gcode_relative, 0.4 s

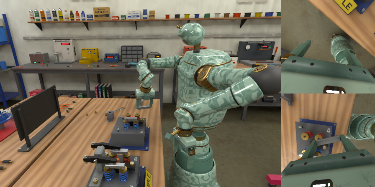R 377 43 207, 7 -23 -97, -97 -25 -1, 77. L 223 431 136, 0 0 -100, 30 -95 0, 110. Base. Camera 408 1039 661, -1 -94 -35, -100 2 -1

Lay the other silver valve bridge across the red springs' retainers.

T1 G91 G1 X59.0 Y4.3 Z-10.0 A-0.2 B0.2 C-17.5 S67.2
